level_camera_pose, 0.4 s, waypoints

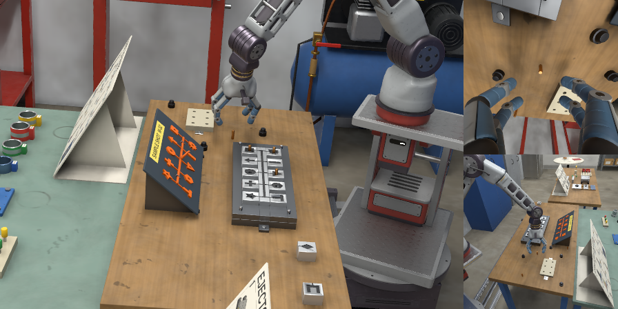R 78 903 1981, -7 96 29, -97 0 -25, 71, tips 18 -47 147, 18 41 147, -18 40 147, -18 -39 147. Base. Camera 967, 4 46 89, 100 -8 0
R520726745493596529403500475071t500500500i500500500m500500500r500500500 B500500500

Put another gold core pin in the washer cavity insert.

R520726745493596529403500475045t500514500i500488500m500488500r500512500
